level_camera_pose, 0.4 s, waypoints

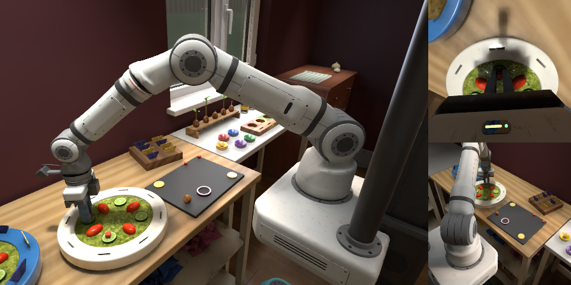R -345 547 597, 1 100 -1, -11 1 99, 12. Base. Camera 1406, 1 45 89, 100 -3 0
R414637399501600499489501599012 B500500500

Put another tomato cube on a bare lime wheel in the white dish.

R414637399501600499489501599020
